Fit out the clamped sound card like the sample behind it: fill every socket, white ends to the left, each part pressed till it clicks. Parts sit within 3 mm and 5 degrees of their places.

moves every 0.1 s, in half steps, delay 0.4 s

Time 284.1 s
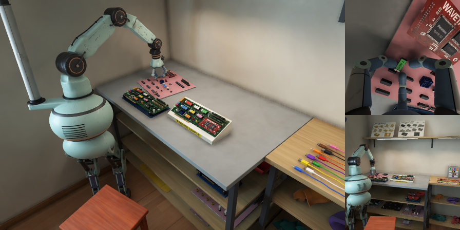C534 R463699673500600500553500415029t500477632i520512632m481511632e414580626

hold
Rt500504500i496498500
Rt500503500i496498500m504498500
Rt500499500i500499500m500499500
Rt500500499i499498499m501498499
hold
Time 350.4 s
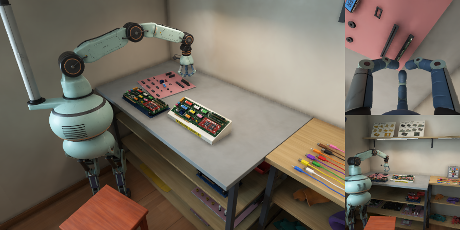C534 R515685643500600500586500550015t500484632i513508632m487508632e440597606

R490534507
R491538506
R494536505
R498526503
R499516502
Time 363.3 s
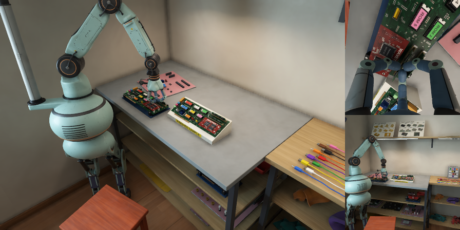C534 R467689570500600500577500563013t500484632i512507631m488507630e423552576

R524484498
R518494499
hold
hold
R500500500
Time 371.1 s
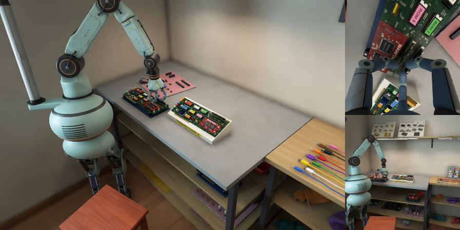C534 R469688570503600503577496564018t500483633i515508632m485509633e422551575

R500508500
R500506500
hold
hold
R500502500502500501500t500505500i495498500m504497500
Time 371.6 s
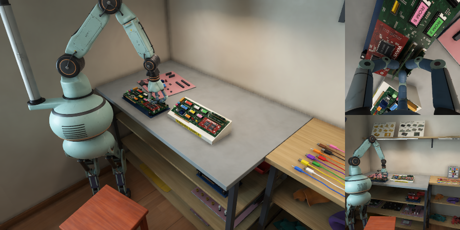C534 R469691570504600503577495564017t500484633i514508633m486508633e424552575

hold
Rt500505500i495498500m505497500
Rt500502500i495497500m505498500
Rt500499500m500500499
Ri495496499
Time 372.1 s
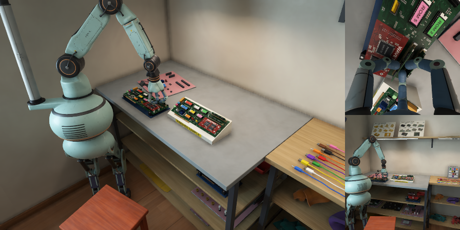C534 R469691570504600504577495564012t500487633i512507633m487507633e425553574

Rt500502499i498498498m503498498
Rt500505498i496497496m506497497
Rt500506497i495497495m507496497
Ri495496495
hold
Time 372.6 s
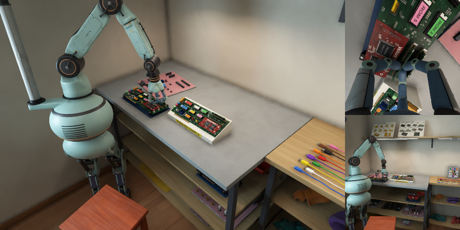C534 R469692570504600504577495564005t500487633i506504634m490505632e425553574

hold
R499500502
R498500503
R498500503
R498500503i496496496
R498502503
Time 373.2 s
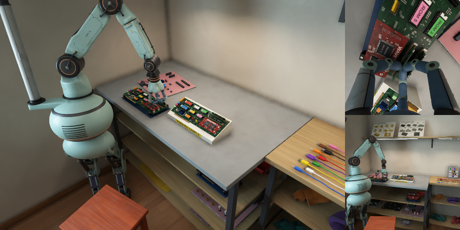C534 R469692570504600504577495564002t500489632i506505633m493505632e425553574

hold
hold
Rt500503498i497497497m503497497
R500500500t500501499i499499499m501499499
Rt500499500i501501500m499501500
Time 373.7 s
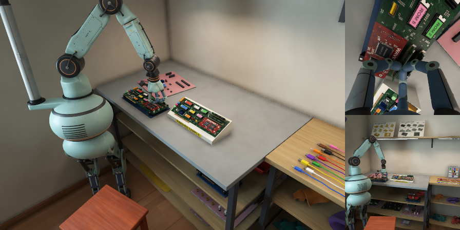C534 R469692571504600504577495564002t500489632i506505632m493505632e425553575

Rt500497500i503502500m497502500
Rt500496500i504502500m496502500
hold
R500500500
Rt500498500
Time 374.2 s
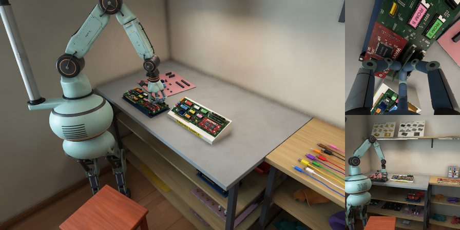C534 R469692571504600504577495564004t500488633i507506633m493505632e424553575

Rm499501501
Rm499501501
hold
R502500501
R503498502t500500501
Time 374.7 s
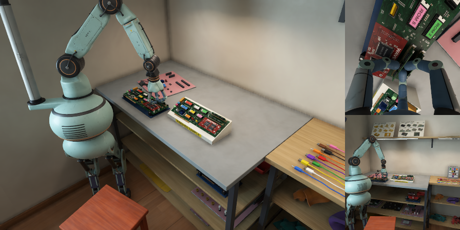C534 R468691571504600504577495564011t500484632i510507633m490507632e424553575

R503496502t500501501
R502494501t500502500
R500490500499500502500i502501500m499500500
R498488499498500503500
R500490500496500505500i502500500m499500500
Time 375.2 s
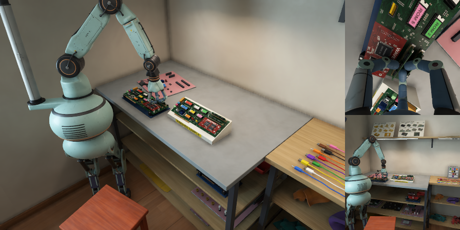C534 R469691571504600504577495564012t500484633i510507633m489507632e424553575

R500492500496500505500
R500494500496500502500
hold
R500498500499500502500
hold
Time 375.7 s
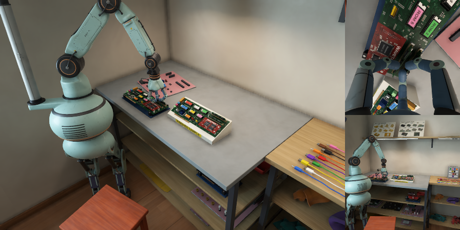C534 R469689571501600502577498564013t500485632i512508633m488507632e423552575

hold
hold
R498500499t500505500i496497500m504497500
R497502498
R495502496t500505500i495497500m504497500
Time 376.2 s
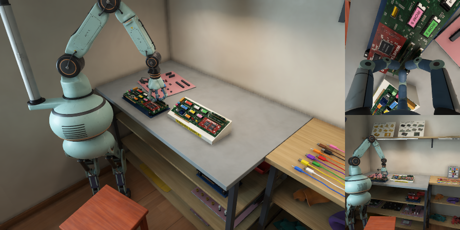C534 R469688571500600500577500564013t500485632i512507633m488507633e423551576

R495502496t500505500i495498500m505497500
R497502498t500504500i495498500
R497502498i498499500m502499500
R498504499t500503498i496497497m504498497
hold
R500504500i496497497
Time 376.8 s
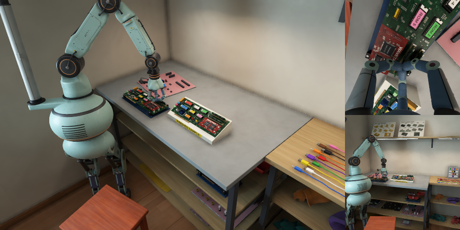C534 R468688570500600500577500564000t500492633i507504633m493504633e423551576

R500508500m504498497
R500514500
R500520500
R500528500
R498534499
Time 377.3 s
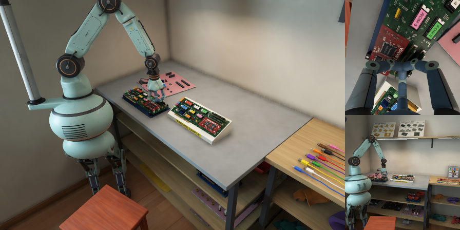C534 R467689570500600500577500564000t500493633i507504633m493504633e423552575

R498534499
hold
Ri496499500
Rt500501501m504499500
R498528499
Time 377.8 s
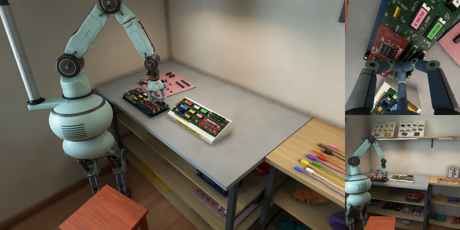C534 R468690570501600500577499564000t500493630i507503631m493503631e424552576

R498516499t500497502i500501501m500502501
R498500499t500489502i507506502m492506502
R498488499t500484502i512508502m488509502
R500478500t500487502i512507502m488507502
R499470502m493504501
R501466506
R504478518500504500500
R508492539500508500500t500501500m500499500
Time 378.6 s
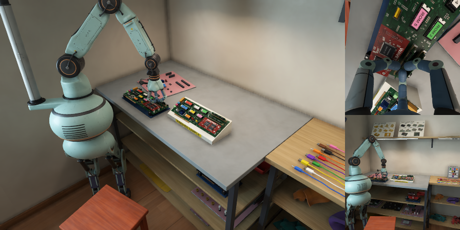C534 R468689570500600500577500564015t500483632i513508632m487508632e423552575

R515500571500514500500t500501500i500499500
R518500593500518500500
R520500607500520500500
R521500616500522500500
R521500618501524498500
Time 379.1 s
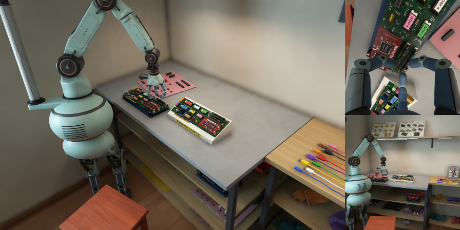C534 R468683574500600500579500561030t500477633i520512633m480512633e419549577

R521502618501524498500
R521502616503522500500
R522500614503522500500
R520502597501520498500
R514504578500516500500
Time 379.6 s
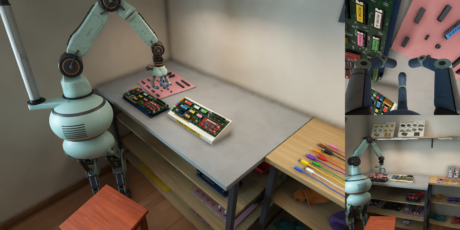C534 R474683604500600499590500544029t500478633i520511633m480511633e419553592

R508504549502510501500
R505502524503504500500
R502500507
hold
hold
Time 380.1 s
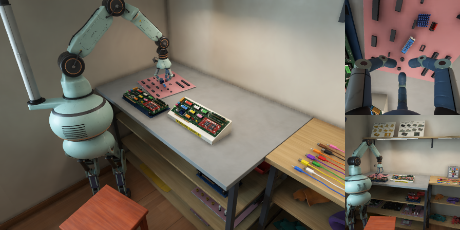C534 R479683632500600499596500527029t500478633i520511633m480511633e420562605

hold
R498512503
R494524508
R492534511
R492538511
R493540510
